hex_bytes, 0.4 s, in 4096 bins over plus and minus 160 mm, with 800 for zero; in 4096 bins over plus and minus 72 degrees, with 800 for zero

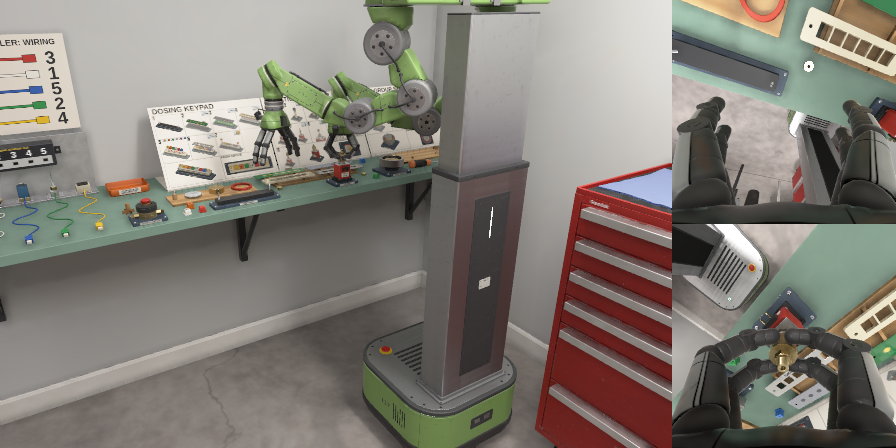R 15 470 1768, 0 100 0, -97 0 24, 4, tips 18 -11 130, 18 9 129, -18 9 130, -18 -10 130. L -196 420 1624, 0 100 0, 67 0 74, 126, tips 18 74 147, 18 -74 147, -18 -74 147, -18 74 147. Base. Camera 1407, 0 38 93, 100 1 0

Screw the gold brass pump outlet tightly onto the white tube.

7FF8028007FB7F7A6BF788008008008007F2807800800800800800800800800800800800800000800800800800800800800800800800800800800800800
